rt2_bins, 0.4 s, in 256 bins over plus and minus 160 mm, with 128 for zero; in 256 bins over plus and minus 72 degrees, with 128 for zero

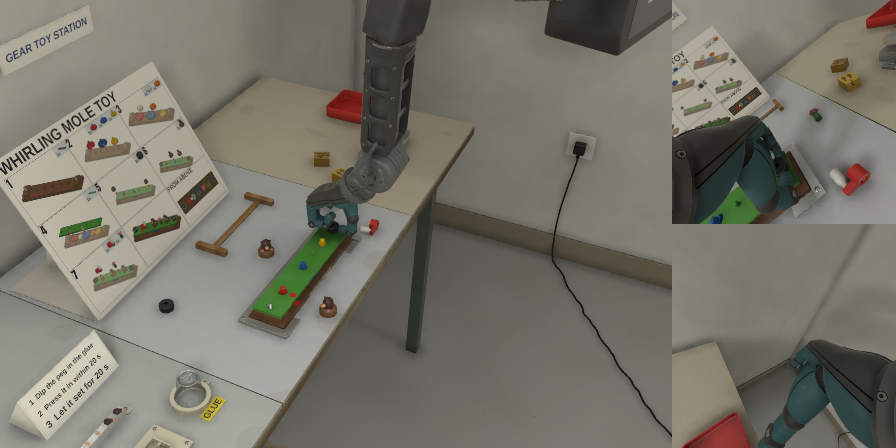R 560 25 200, -1 32 -95, 74 -64 -23, 72, tips 15 -12 123, 16 105 124, 6 44 75, -10 40 66. L 215 563 22, 0 -2 -100, -99 -16 0, 10, tips 19 -29 106, 18 -63 107, 6 -43 73, -10 -40 65. Base. Camera -514 1404 862, 52 -61 -59, -75 -66 1

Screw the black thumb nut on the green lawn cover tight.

0 128 128 128 128 128 128 64 128 128 128 128 128 128 128 128 128 128 128 128 128 128 128 129 127 68 255 127 131 129 127 125 130 128 128 125 128 128 126 128 128 128
